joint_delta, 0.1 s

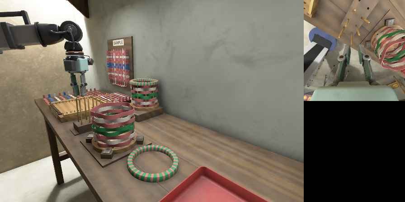R joints 24 97 55 55 0 -97 -61, 567 -231 182, 0 0 -100, 61 -79 0, 20. Torso joints 649. Base. Camera 364 -893 327, 65 71 -28, 74 -67 0

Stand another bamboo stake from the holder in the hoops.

R496501496496501500515500 B500500500
